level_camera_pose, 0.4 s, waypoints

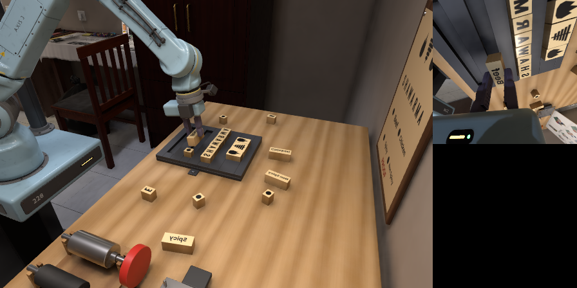R -53 377 659, 17 98 -7, 91 -18 -38, 21. Base. Camera 449, -1 54 84, 100 1 0
R487594415517598493591482462021 B500500500

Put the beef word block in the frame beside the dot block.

R486598415518598493591480462013
